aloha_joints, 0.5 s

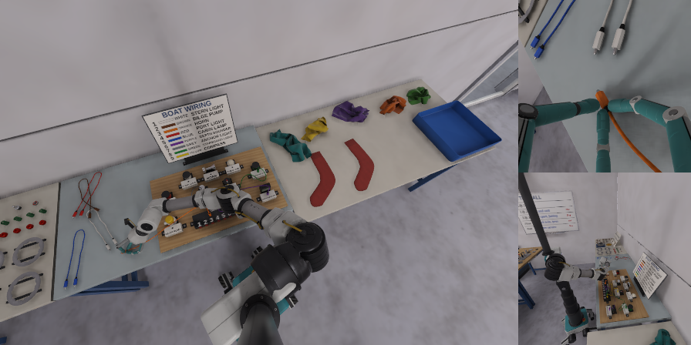R joints 59 -7 -84 52 -97 38 -35, 521 400 17, 10 70 -71, -10 -70 -71, 7, tips 0 -13 199, 9 6 200, -5 1 199. Torso joints 445. Base. Camera 33 -39 1099, 38 -27 -89, -59 -81 0
[1.022, -0.120, -1.472, 0.910, -1.689, 0.656, -0.607, 0.04, 0.000, -0.013, 0.199, 0.009, 0.006, 0.200, -0.005, 0.001, 0.199, 0.445, 0.000, 0.000, 0.000]

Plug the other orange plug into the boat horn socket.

[0.998, -0.131, -1.468, 0.873, -1.676, 0.643, -0.653, 0.00, 0.000, -0.013, 0.199, 0.001, 0.002, 0.197, 0.002, 0.002, 0.198, 0.445, 0.000, 0.000, 0.000]
